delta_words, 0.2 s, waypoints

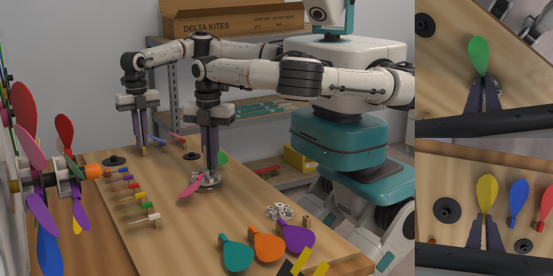R -225 482 1364, 2 100 -5, 92 0 39, 9. L -10 470 1153, 0 100 1, 93 0 -38, 8. Base. Camera 533, -1 33 95, 100 4 0

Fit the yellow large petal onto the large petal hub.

R right 0 tipaway 0 close 1 L right 0 open 5 B500500500
